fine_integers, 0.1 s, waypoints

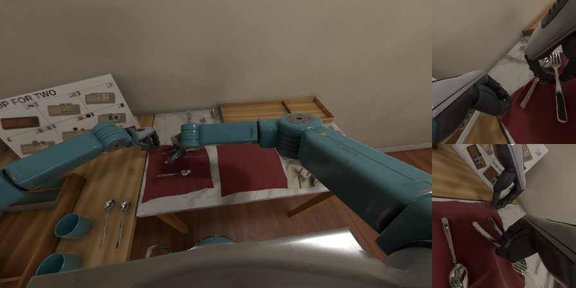R 495 92 880, 0 0 -100, 86 51 0, 5, tips 15 38 124, 21 57 125, 4 59 125. L 535 205 893, 1 -10 -99, -98 21 -3, 0, tips 14 -42 124, 22 -52 125, 4 -52 125. Base. Camera 127 -10 1401, 60 -8 -79, -13 -99 0
49508,9233,87961,-15531,-27305,30,490,1515,3819,12353,2060,5735,12521,383,5883,12464,53513,20532,89317,19346,-23932,1304,0,1450,-4247,12370,2199,-5227,12543,409,-5243,12462,0,0,0

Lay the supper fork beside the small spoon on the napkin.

47934,9535,88061,-16822,-26528,30,0,1574,4236,12227,2098,5291,12359,388,5750,12396,53501,21237,89317,19442,-23837,1323,419,1450,-3547,12370,2199,-5827,12543,409,-5743,12462,-17,8,0
